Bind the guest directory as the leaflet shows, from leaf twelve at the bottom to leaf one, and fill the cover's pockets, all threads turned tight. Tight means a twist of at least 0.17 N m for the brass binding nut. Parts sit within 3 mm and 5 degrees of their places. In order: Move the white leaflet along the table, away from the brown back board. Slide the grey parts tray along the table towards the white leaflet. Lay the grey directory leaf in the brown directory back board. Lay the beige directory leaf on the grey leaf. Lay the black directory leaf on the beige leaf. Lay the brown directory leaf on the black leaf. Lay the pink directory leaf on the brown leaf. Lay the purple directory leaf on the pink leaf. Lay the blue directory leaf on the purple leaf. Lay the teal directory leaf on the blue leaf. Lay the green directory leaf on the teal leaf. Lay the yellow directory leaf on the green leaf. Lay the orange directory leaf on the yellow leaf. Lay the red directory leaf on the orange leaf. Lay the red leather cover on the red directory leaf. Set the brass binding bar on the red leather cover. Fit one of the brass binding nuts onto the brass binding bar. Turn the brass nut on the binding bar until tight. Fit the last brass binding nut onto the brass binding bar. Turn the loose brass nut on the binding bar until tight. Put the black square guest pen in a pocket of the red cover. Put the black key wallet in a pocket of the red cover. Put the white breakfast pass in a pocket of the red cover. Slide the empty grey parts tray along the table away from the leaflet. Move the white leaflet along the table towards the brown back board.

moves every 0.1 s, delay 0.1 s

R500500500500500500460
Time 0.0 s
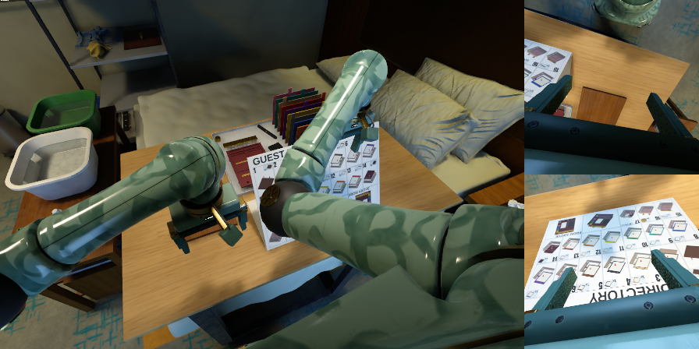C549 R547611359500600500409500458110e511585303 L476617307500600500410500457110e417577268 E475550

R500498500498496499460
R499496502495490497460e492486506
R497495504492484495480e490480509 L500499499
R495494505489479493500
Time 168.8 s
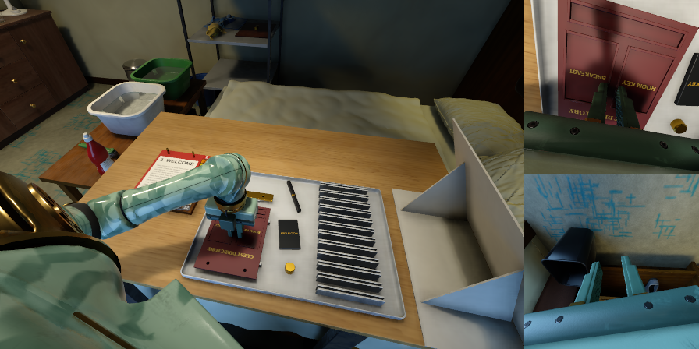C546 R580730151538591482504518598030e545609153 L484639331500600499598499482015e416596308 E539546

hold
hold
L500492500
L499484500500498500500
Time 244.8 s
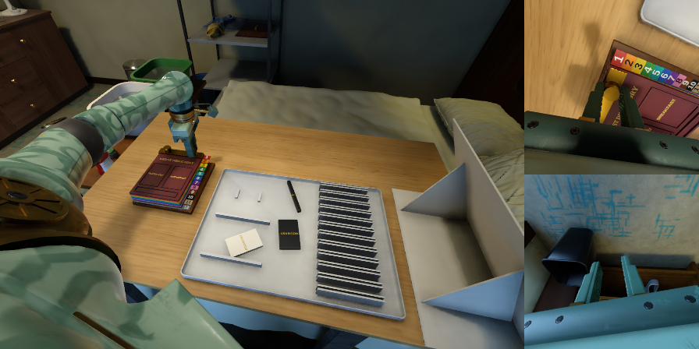C546 R580730151538591482504518598030e545609153 L445629399500600500493500400023e418567332 E539546

L500499500500546500500
L500499500500555500500
L500499500500559500500
L500499499500560500500
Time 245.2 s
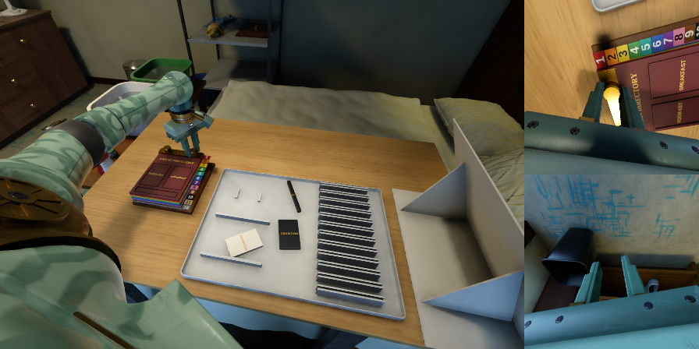C546 R580730151538591482504518598030e545609153 L445629399500600500430500429023e418568332 E539546

L500499499500560500500
L500499499499560500500
L500499499499560500500
L500499499499559500500
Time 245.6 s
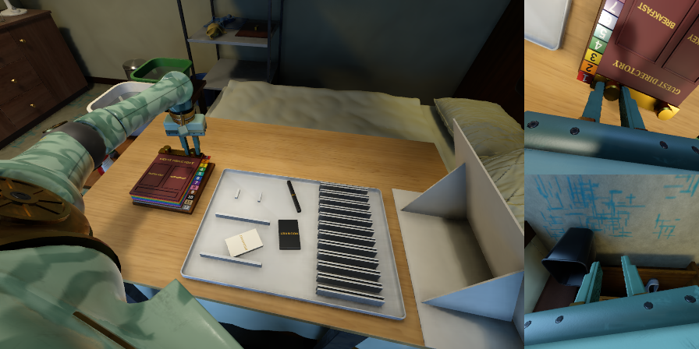C546 R580730151538591482504518598030e545609153 L445629399500600500402500520023e419569331 E539546

L500499499500559500500
L500499499500560500500
L500499500500560500500
L499499500500560500500
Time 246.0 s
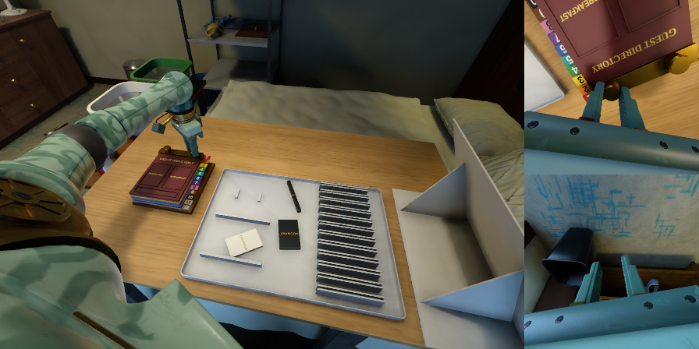C546 R580730151538591482504518598030e545609153 L445629399500600501444500583023e419569331 E539546

L499499500500560500500
L499499500500560500500
L499499500500560500500
L499499500500560500500
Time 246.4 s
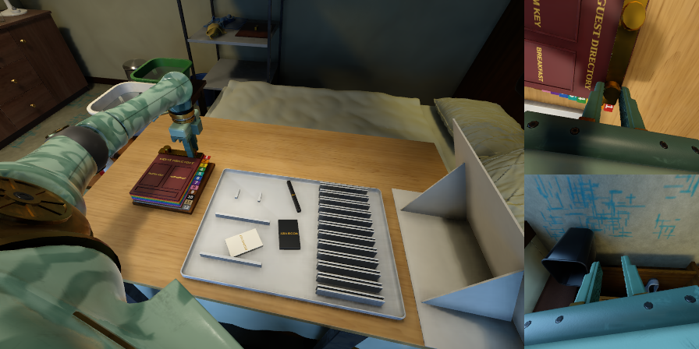C546 R580730151538591482504518598030e545609153 L445629399501600501528499596023e419570331 E539546

L499499500500559501500
L499499500500559501500
L500499500500560500500
L500498500500560500500
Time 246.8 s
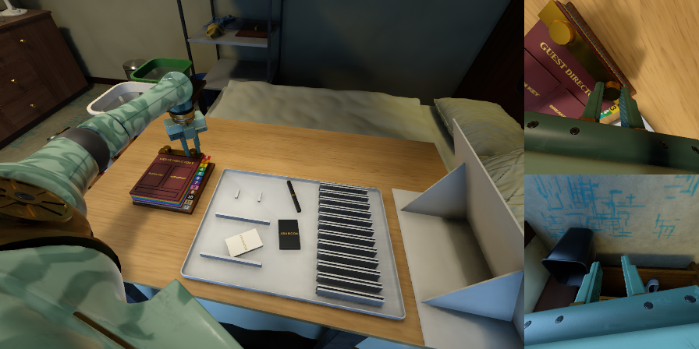C546 R580730151538591482504518598030e545609153 L445629399501600500592499539023e419571331 E539546

L500498500500560500500
L500498500500558500500
L500498500500546500500
L500498500500532500511
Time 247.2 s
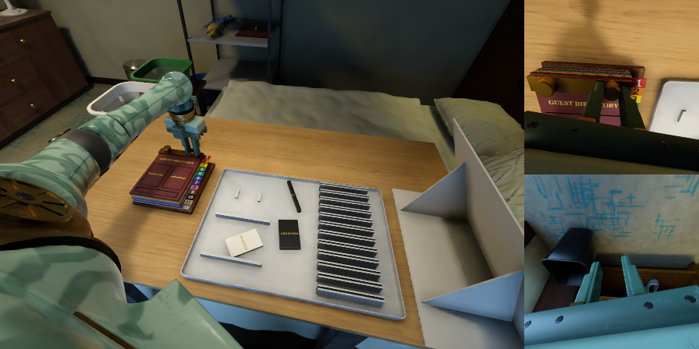C546 R580730151538591482504518598030e545609153 L445629399501600500590500457023e420572331 E539546

L500498500500517500500
L500498500500506500500
hold
hold
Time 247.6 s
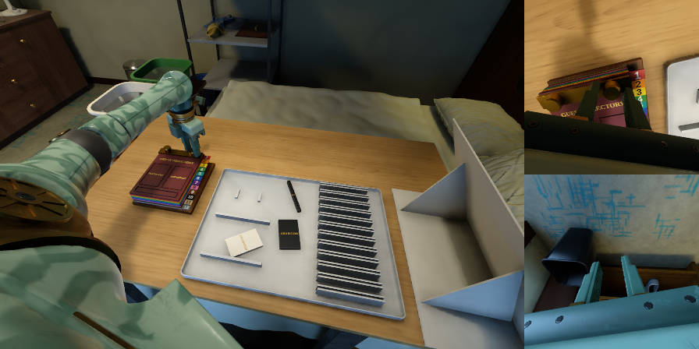C546 R580730151538591482504518598030e545609153 L445629399501600500578500438034e420572331 E539546

hold
hold
hold
hold
